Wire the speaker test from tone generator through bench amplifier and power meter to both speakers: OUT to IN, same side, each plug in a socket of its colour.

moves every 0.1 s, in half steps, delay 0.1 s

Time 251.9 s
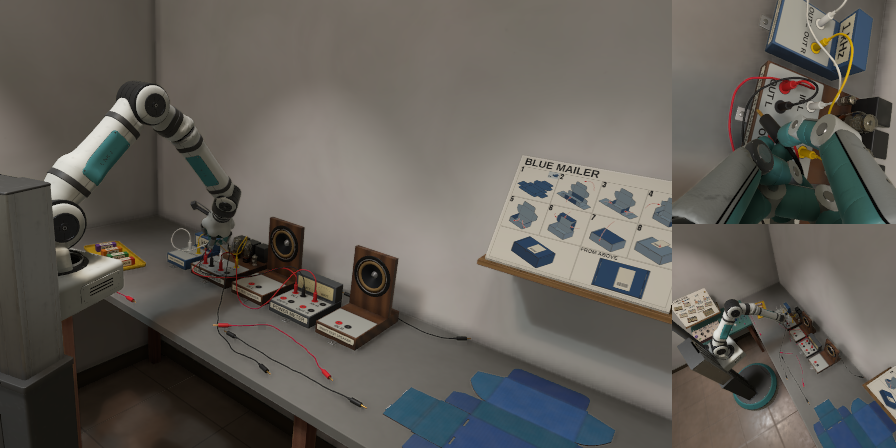C517 R413652663470578555592508539021t500524609i507495643m484482581r493505643l484495647e388532570

R539484501510474473500
R534492500510474473500
R529502501511474474500
R520512502510474475500
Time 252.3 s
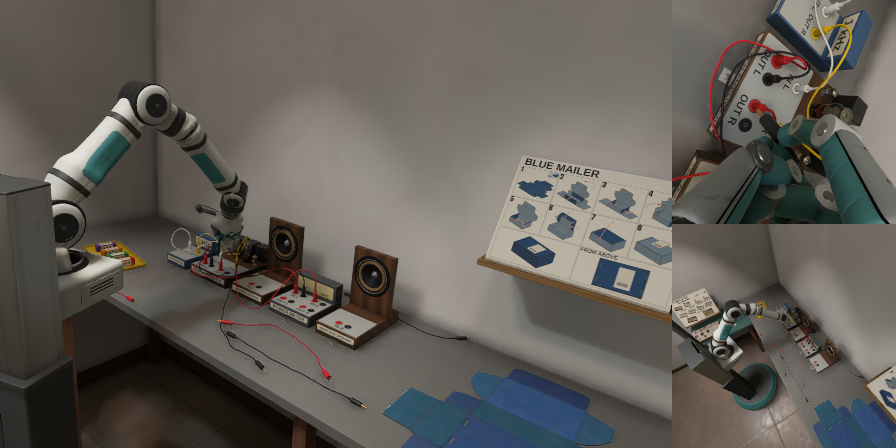C517 R422650664476579556580483558021t500524609i507495643m484482582r493505643l484495647e390533569

R515522503510476475500
R509528504511476474500
R503536502511474474500
R499544502510474473500
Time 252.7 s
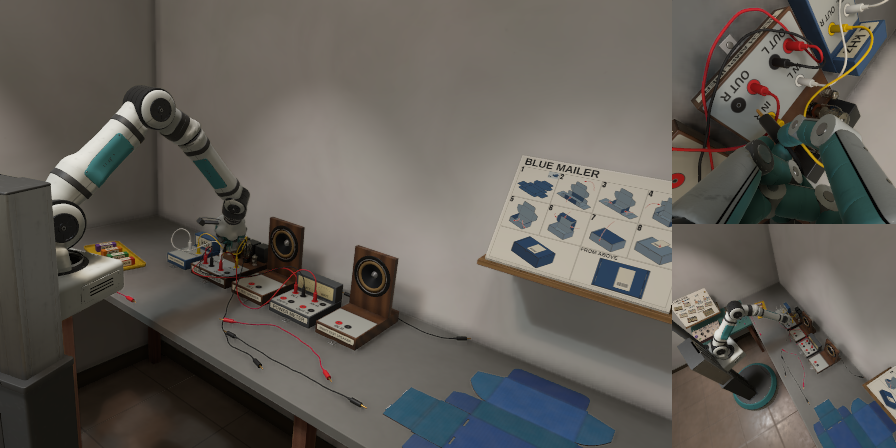C517 R424657665480579558562465570021t500524609i507495643m484482581r493505643l484495647e392536571

R498544503511476474500
R498540503509478477500
R499530502507482483500
R497520500505488489500
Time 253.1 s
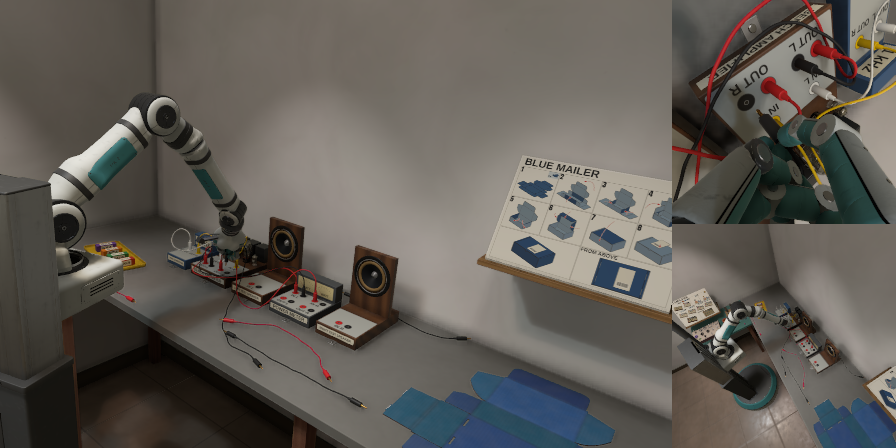C517 R424665666483578560545452575021t500524609i507495643m484482581r493505643l484495647e394539574

R498508499503494492500
hold
hold
R498508499493502500500
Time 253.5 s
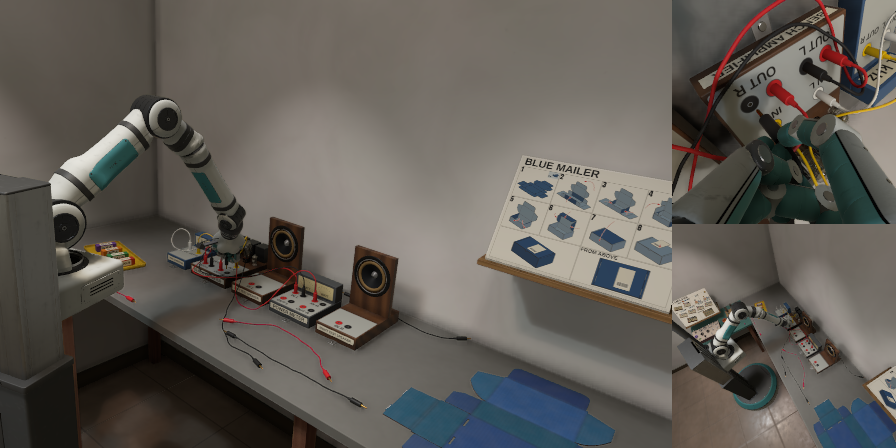C517 R424667666484578561539449576021t500524609i507495643m484482582r493505643l484495647e394540575

R497516500488502496500
R498514503
R502508504
R505506503
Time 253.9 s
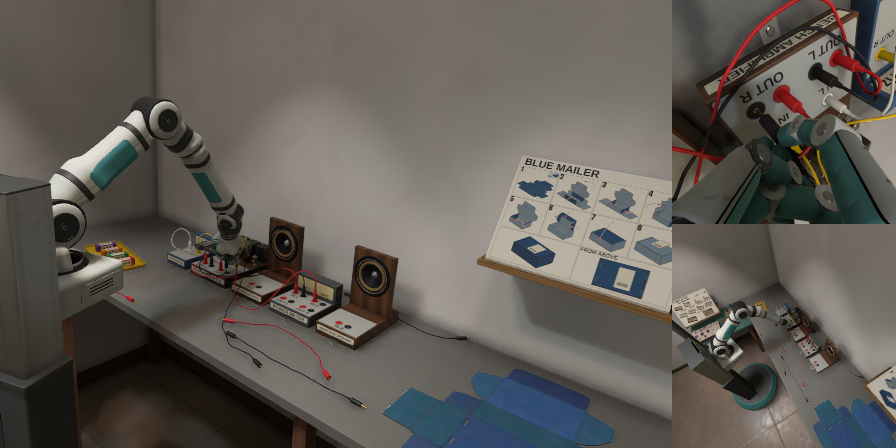C517 R424670667486581557539452579021t500524610i507495643m484481581r493505643l484495647e394542577

R504504505
R502504501
R500504497
hold
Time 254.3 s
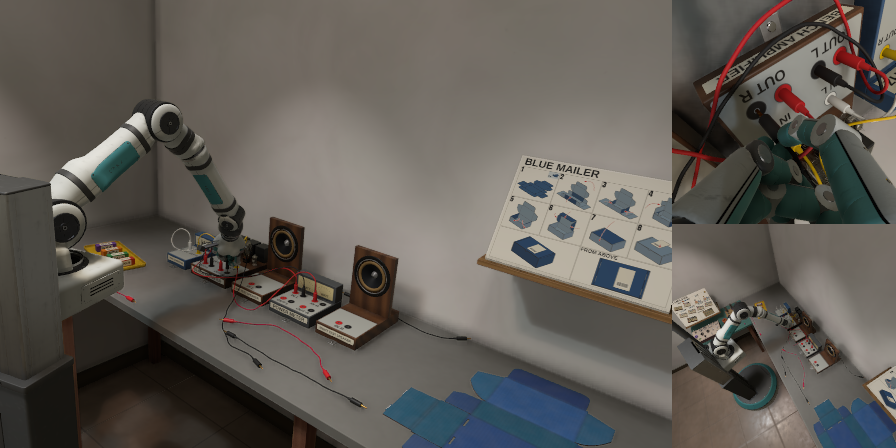C517 R424672668486581557539452579021t500524609i507495643m484482582r493505643l484495647e394543578

hold
hold
R500500497
R500504497
R500510497
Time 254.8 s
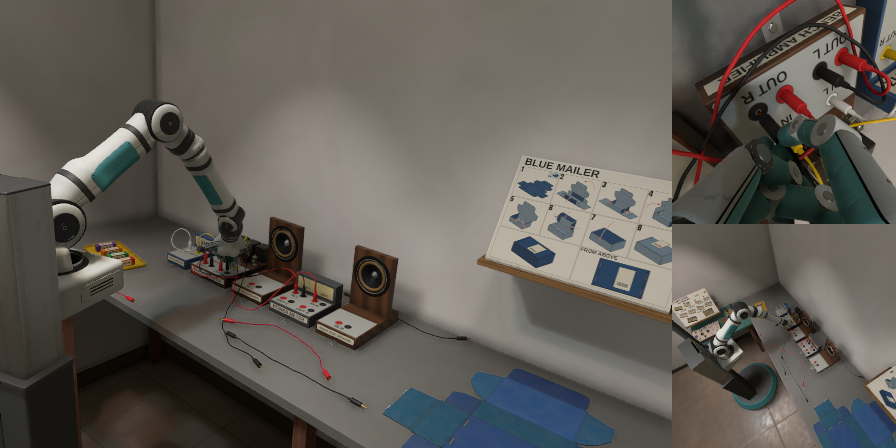C517 R424672667486581557539452579021t500524610i507495643m484481581r493505643l484495647e394544578

R500514497
R499518494
R500518493
R500522493
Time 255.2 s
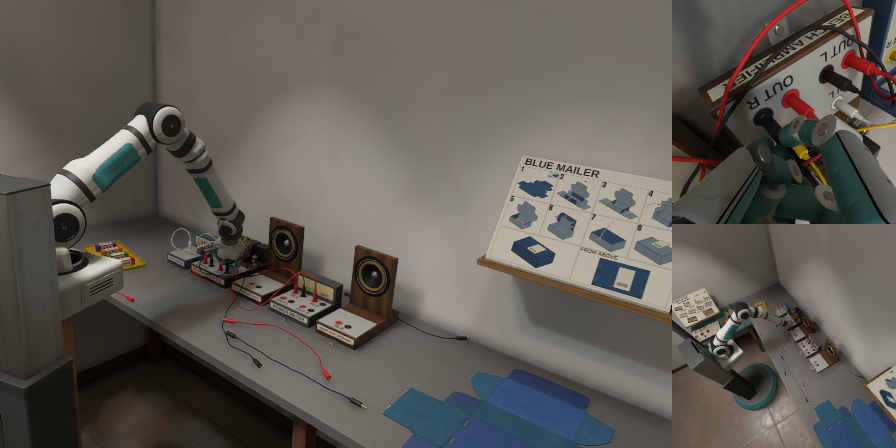C517 R424675667486581557539452578022t500524609i508497643m484482582r494506643l484495647e395545579

R500524493
R500522493
R500528493497500500500i487502492r506489492
R499528494i487502493r506488492
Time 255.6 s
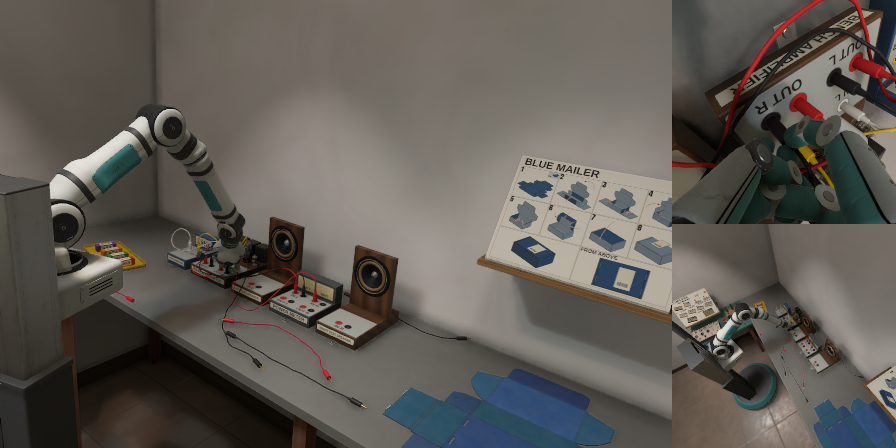C517 R425677666486581557539451578022t500524610i511500643m484481581r497509643l484495647e396546580

R499528494
R498528496
hold
hold
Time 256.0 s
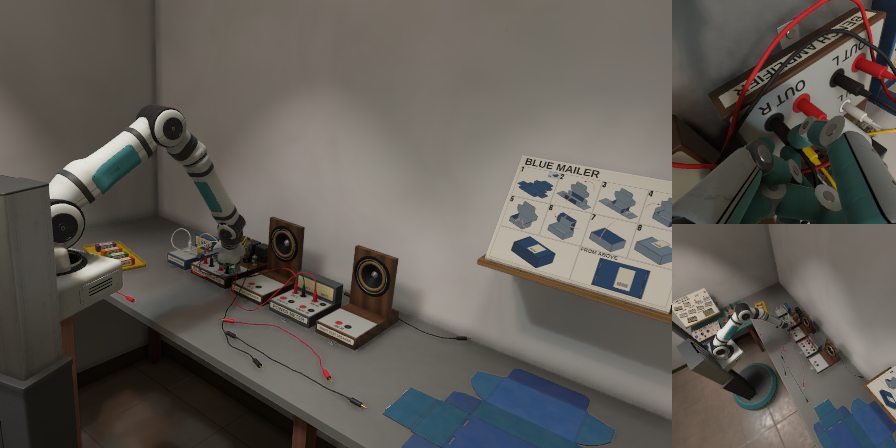C517 R425677666485580558539451578023t500524609i513502643m484482582r499511643l484495647e397547580

R496524499
R497518500
R495510504
R495502507
R497498505
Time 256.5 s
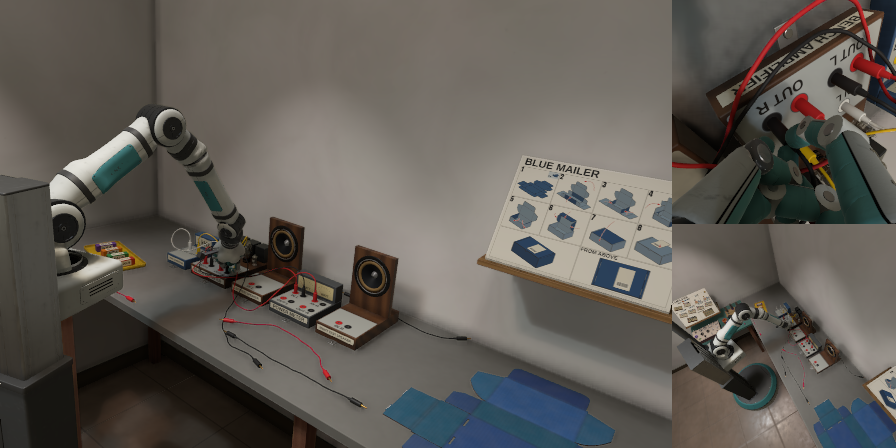C517 R425677666485581557539452578022t500524610i511499643m484481581r496509643l484495647e396547580

R498494503
R498494503
R499494502i490506494
Rr510493493
